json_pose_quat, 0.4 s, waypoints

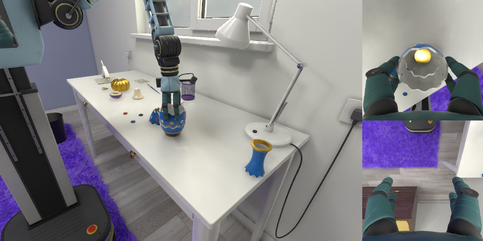R 554 27 365, 0 0 -100, 0 100 0, 112, tips 19 -66 131, 19 66 131, -19 66 131, -19 -66 131. L 331 471 97, 4 5 -100, 74 -68 -1, 84, tips 19 50 132, 19 -51 132, -19 -52 132, -19 52 132. Camera 817 103 371, -68 57 -46, 64 77 2
{"right": {"position": [0.554, 0.027, 0.365], "rotation": [0.001, 0.000, -1.000, 0.001], "gripper": 0.112, "thumb": [0.019, -0.066, 0.131], "index": [0.019, 0.066, 0.131], "middle": [-0.019, 0.066, 0.131], "ring": [-0.019, -0.066, 0.131]}, "left": {"position": [0.331, 0.471, 0.097], "rotation": [0.016, -0.915, -0.402, -0.030], "gripper": 0.084, "thumb": [0.019, 0.050, 0.132], "index": [0.019, -0.051, 0.132], "middle": [-0.019, -0.052, 0.132], "ring": [-0.019, 0.052, 0.132]}}

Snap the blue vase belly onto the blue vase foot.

{"right": {"position": [0.554, 0.027, 0.366]}, "left": {"position": [0.330, 0.471, 0.083], "rotation": [0.019, -0.915, -0.401, -0.029], "gripper": 0.069, "thumb": [0.019, 0.028, 0.131], "index": [0.019, -0.015, 0.129], "middle": [-0.019, -0.014, 0.129], "ring": [-0.019, 0.015, 0.129]}}
